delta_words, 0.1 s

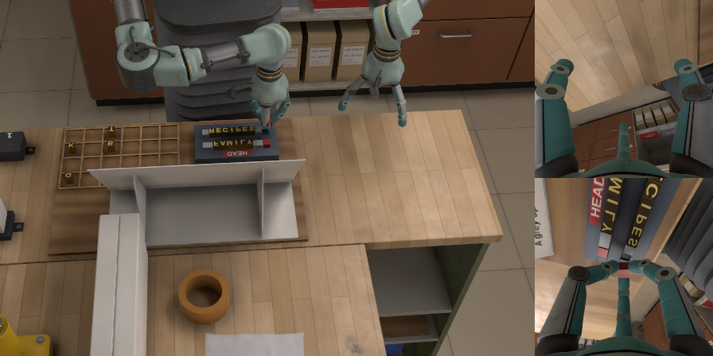R 32 1284 1194, 0 100 0, 14 0 99, 16, tips 0 -17 147, 14 8 147, -14 8 147. L 285 1224 1200, 0 100 0, -98 0 -19, 142, tips 0 82 147, 71 -41 147, -71 -41 147. Base. Camera 2214, 2 78 62, 100 -2 0

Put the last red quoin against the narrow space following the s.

R left 7 down 7 away 2 cw 16 close 15t500504498i494496497m506497497 L right 0 B500500500
